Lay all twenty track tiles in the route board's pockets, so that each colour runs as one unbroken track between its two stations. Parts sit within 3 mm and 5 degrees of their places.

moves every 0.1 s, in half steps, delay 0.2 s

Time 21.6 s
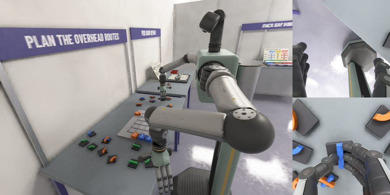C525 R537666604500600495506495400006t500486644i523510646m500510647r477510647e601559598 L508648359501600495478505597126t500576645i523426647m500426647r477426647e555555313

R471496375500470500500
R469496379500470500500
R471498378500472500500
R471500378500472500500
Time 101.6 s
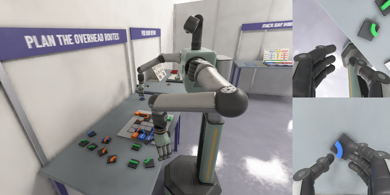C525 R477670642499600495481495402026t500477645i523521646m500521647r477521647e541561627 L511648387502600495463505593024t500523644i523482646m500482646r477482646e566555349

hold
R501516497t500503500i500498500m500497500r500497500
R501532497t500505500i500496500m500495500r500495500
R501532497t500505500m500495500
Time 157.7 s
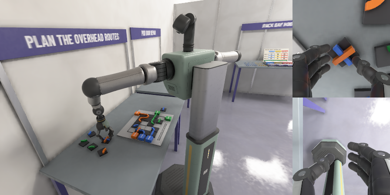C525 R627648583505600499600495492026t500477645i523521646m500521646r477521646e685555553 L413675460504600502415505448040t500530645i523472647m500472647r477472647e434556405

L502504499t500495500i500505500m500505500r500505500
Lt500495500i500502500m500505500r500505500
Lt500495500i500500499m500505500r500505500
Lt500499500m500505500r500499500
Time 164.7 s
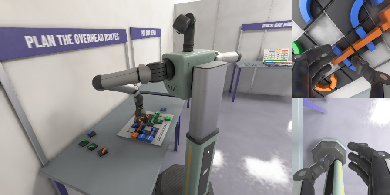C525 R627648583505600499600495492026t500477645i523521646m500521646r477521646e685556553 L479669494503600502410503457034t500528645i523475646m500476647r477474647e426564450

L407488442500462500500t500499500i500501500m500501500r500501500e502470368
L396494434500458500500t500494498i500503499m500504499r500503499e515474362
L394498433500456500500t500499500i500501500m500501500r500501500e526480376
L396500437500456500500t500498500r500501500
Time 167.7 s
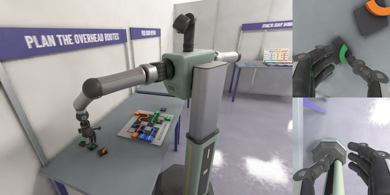C525 R627648583505600499600495492026t500477645i523521646m500521646r477521646e685556553 L391673442499600505512505401020t500520645i523481647m500482647r477482647e437555400

L502516499t500495500i500505500m500505500r500505500
L502510499t500495500i500505500m500505500r500505500
Lt500495500i500505500m500506500r500505500
Lt500500501i500505500m500501500r500505500
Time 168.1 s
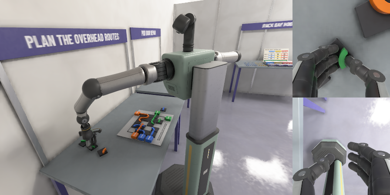C525 R627648583505600499600495492026t500477645i523521646m500521646r477521646e685556553 L391677442499600505512505401010t500515645i523487647m500487647r477487647e436556402

Lt500501500i500505500r500505500
Li500505500r500506500
Lt500495498i500502499m500505498r500502499
Lt500487495i500505497m500509497r500505497
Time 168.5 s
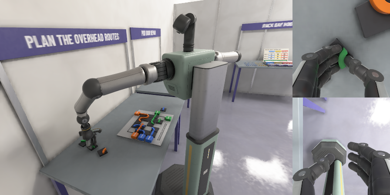C525 R627648583505600499600495492026t500477645i523521646m500521646r477521646e685556553 L391677442499600505512505401010t500515645i523493647m500487647r477493647e436556402

Lt500479490i500508495m500513495r500508495
Lt500477489i500509495m500515494r500510495
Lt500479489
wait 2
L502494499
L502484499
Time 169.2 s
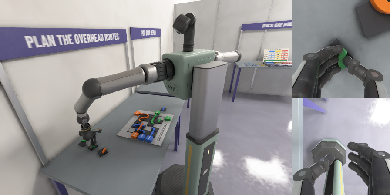C525 R627648583505600499600495492026t500477645i523521646m500521646r477521646e685556553 L391677442499600505512505401006t500512644i523495645m500488647r477495646e436556402

L501466497
L504452500
L522452509500514500500
L547460521500530500500
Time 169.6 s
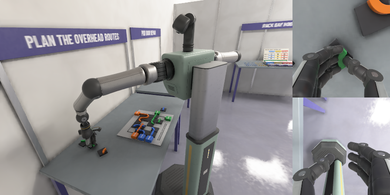C525 R627648583505600499600495492026t500477645i523521646m500521646r477521646e685556553 L391671442499600505512505401006t500511644i523494645m500488647r477495646e437555398

L577472537502550499500
L602482549501568497500
L615490553499578498500
L615496553500578500500
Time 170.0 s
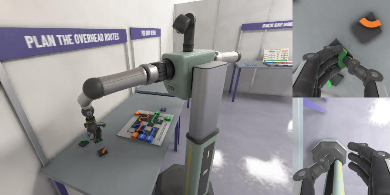C525 R627648583505600499600495492026t500477645i523521646m500521646r477521646e685556553 L406664449501600505477505403006t500511644i523494645m500488647r477495646e441553393

L615500553502578499500
L616498555501578497500
L616498555499578498500
L616498555500578500500
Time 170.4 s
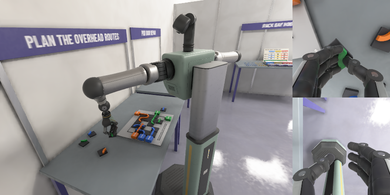C525 R627648583505600499600495492026t500477645i523521646m500521646r477521646e685556553 L431664461504600503427505432006t500511644i523494645m500488647r477495646e439554396

L614498552502576499500
L615498553501576497500t500480490i500509496m500516493r500509496e461520585
L614500552499576498500e459522613
L611498555500578500500e464528635
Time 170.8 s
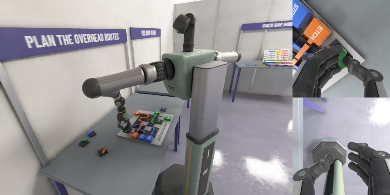C525 R627648583505600499600495492026t500477645i523521646m500521646r477521646e685556553 L456664473505600501401505484006t500511644i523494645m500488647r477495646e431558411

L615500553499578498500e474536651
L612498553501576497500e492534664
L613500554502576499500
L615502553502576499500
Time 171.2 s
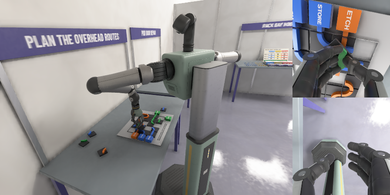C525 R627648583505600499600495492026t500477645i523521646m500521646r477521646e685556553 L481664485505600498409505541006t500511644i523494645m500488647r477495646e426565443

L616506555500578500500
L610508552500574500500e575530673
L587512538499556498500e569510631
L557512523501536497500e552494584
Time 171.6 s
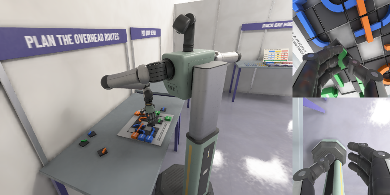C525 R627648583505600499600495492026t500477645i523521646m500521646r477521646e685556553 L505666497502600496446505584006t500511644i523494645m500488647r477495646e437573482

L524508508502518499500e527492540
hold
hold
hold
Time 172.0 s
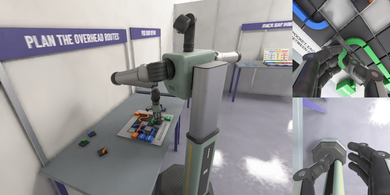C525 R627648583505600499600495492026t500477645i523521646m500521646r477521646e685556553 L513667500502600495461505592006t500511644i523494645m500488647r477495646e444572494

hold
hold
hold
hold
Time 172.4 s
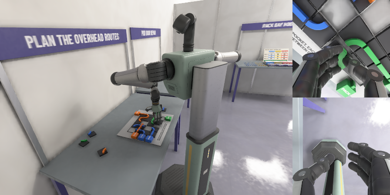C525 R627648583505600499600495492026t500477645i523521646m500521646r477521646e685556553 L513668500502600495461505592006t500511644i523494645m500488647r477495646e444572494

hold
L495500496500502500500
L495504496e500488504
L495514496500502500500e503484510
L498522496e504496507
